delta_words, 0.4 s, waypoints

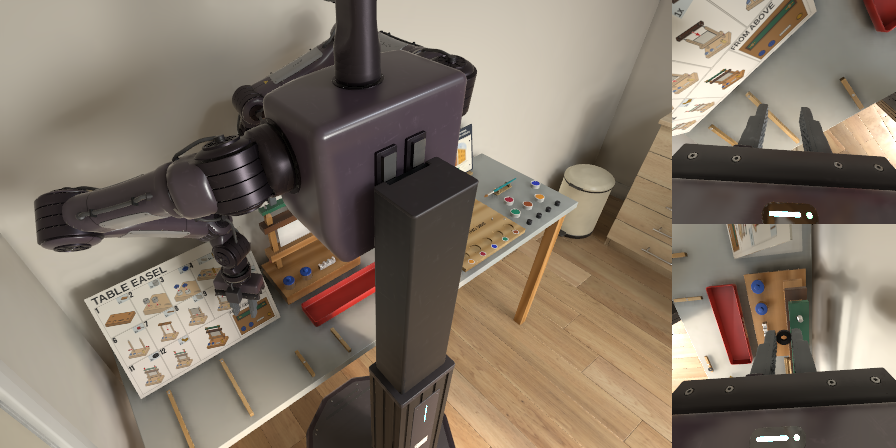R -232 711 931, 0 100 -1, -57 1 82, 17. L -292 866 665, -5 100 -7, 98 4 -18, 36. Base. Camera 1797, -4 66 75, 100 7 0

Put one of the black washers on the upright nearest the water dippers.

R left 16 up 3 away 17 tipaway 0 close 16 L near 1 tipaway 0 B500500500
